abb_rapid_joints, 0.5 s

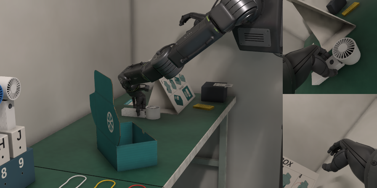R joints 6 48 0 127 23 -42 31, 553 -286 1157, 70 11 -70, 70 8 71, 36, tips 12 15 105, 18 63 105, 3 64 105, -10 64 102, -23 66 92. L joints 47 14 -58 47 81 -53 -64, 575 55 820, 0 0 -100, -26 97 0, 33, tips 13 -16 105, 17 -61 105, 3 -61 106, -11 -61 103, -23 -61 92. Torso joints 829. Base. Camera -532 1601 1369, 56 -79 -24, -82 -58 -1
T_ROB_R: MoveAbsJ [6.2,47.9,-0.3,126.6,23.0,-42.3,31.3], vmax, fine, tool0;
T_ROB_R: g_MoveTo 36.3;
T_ROB_R: Set_thumb [12.4,14.8,104.5];
T_ROB_R: Set_index [17.9,63.3,105.0];
T_ROB_R: Set_middle [3.2,64.0,104.9];
T_ROB_R: Set_ring [-10.2,64.3,102.2];
T_ROB_R: Set_little [-22.8,66.2,91.6];
T_ROB_L: MoveAbsJ [47.4,13.7,-58.2,46.8,81.3,-52.9,-63.7], vmax, fine, tool0;
T_ROB_L: g_MoveTo 32.5;
T_ROB_L: Set_thumb [13.1,-15.7,104.9];
T_ROB_L: Set_index [17.2,-60.8,105.4];
T_ROB_L: Set_middle [2.9,-60.8,105.6];
T_ROB_L: Set_ring [-11.0,-60.5,102.7];
T_ROB_L: Set_little [-22.7,-61.1,91.7];
Set_torso [828.9];
Set_base [0.0,0.0,0.0];

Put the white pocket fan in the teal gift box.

T_ROB_R: g_MoveTo 36.1;
T_ROB_R: Set_thumb [12.6,14.0,104.0];
T_ROB_R: Set_index [17.9,63.2,105.0];
T_ROB_R: Set_ring [-10.3,64.1,102.2];
T_ROB_R: Set_little [-23.3,66.8,91.6];
T_ROB_L: g_MoveTo 15.3;
T_ROB_L: Set_thumb [17.6,-57.5,86.0];
T_ROB_L: Set_index [17.0,-37.1,97.2];
T_ROB_L: Set_middle [3.6,-49.0,101.0];
T_ROB_L: Set_ring [-10.1,-56.0,101.0];
T_ROB_L: Set_little [-22.8,-58.9,92.0];
